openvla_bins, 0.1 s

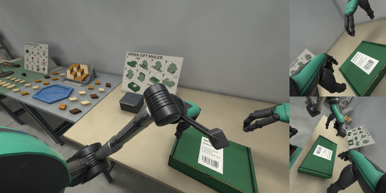R 365 120 324, 3 80 60, -74 -38 55, 96, tips 15 -12 123, 21 106 124, 4 107 126, -13 107 121, -28 104 102. L 140 106 385, 12 72 68, -72 54 -44, 45, tips 15 -6 124, 15 -89 126, 6 -43 74, -10 -40 66, -22 -39 59. Base. Head 26 33. Camera 512, -3 -79 -61

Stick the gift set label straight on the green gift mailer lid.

128 128 128 128 128 128 255 128 128 128 128 128 128 128 128 128 128 128 128 128 128 128 126 126 127 128 128 130 116 128 128 128 128 128 128 128 128 128 128 128 128 128 128 128 128 128 128 128 128
